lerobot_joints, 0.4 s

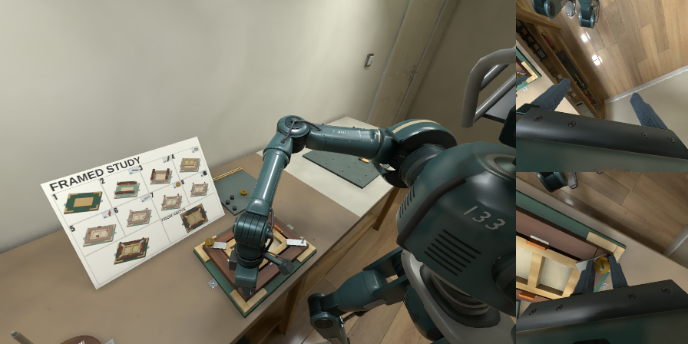R joints 92 14 -108 87 -87 73 -98, 463 -19 861, 0 -1 -100, 17 99 -1, 25. L joints -19 123 29 123 120 -79 44, 349 290 1057, 0 0 -100, 0 100 0, 110. Torso joints 376. Base. Camera 482 296 1432, -6 -82 -57, -100 3 6
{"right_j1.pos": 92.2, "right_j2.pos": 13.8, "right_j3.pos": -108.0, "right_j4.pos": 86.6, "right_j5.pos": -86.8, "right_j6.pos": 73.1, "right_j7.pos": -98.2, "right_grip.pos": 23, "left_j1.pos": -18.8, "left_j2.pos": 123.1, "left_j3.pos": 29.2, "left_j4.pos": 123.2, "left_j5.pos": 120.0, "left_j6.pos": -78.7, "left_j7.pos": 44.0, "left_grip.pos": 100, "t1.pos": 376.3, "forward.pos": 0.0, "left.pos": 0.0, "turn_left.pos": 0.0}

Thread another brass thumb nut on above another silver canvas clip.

{"right_j1.pos": 92.5, "right_j2.pos": 13.5, "right_j3.pos": -109.1, "right_j4.pos": 86.2, "right_j5.pos": -86.0, "right_j6.pos": 72.0, "right_j7.pos": -43.6, "right_grip.pos": 14, "left_j1.pos": -19.1, "left_j2.pos": 123.1, "left_j3.pos": 29.0, "left_j4.pos": 123.4, "left_j5.pos": 119.6, "left_j6.pos": -78.3, "left_j7.pos": 44.2, "left_grip.pos": 100, "t1.pos": 379.2, "forward.pos": 0.1, "left.pos": 0.1, "turn_left.pos": 0.0}
